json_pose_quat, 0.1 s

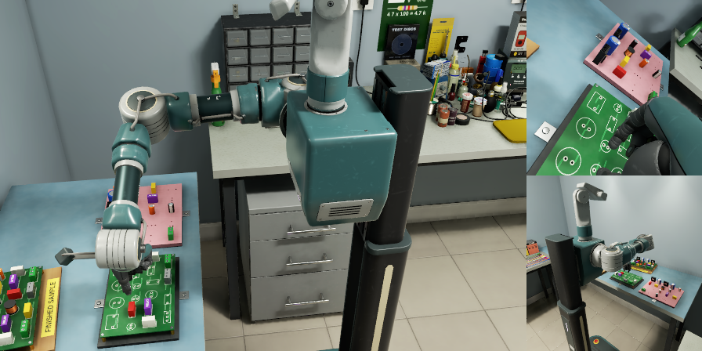R 469 27 63, 2 -2 -100, -1 -100 2, 12, tips 16 28 124, 16 67 125, 6 43 74, -10 41 66, -22 39 59. Base. Camera 296 856 885, -12 -82 -56, -99 14 0
{"arm": {"position": [0.469, 0.027, 0.063], "rotation": [0.009, 1.000, -0.005, 0.010], "gripper": 0.012, "thumb": [0.016, 0.028, 0.124], "index": [0.016, 0.067, 0.125], "middle": [0.006, 0.043, 0.074], "ring": [-0.010, 0.041, 0.066], "little": [-0.022, 0.039, 0.059]}, "base": [0.000, 0.000, 0.000]}

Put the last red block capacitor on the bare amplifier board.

{"arm": {"position": [0.477, -0.054, 0.063], "rotation": [0.004, 1.000, -0.005, 0.006], "gripper": 0.010, "thumb": [0.016, 0.030, 0.124], "index": [0.016, 0.065, 0.125], "middle": [0.007, 0.044, 0.074], "little": [-0.021, 0.039, 0.059]}}
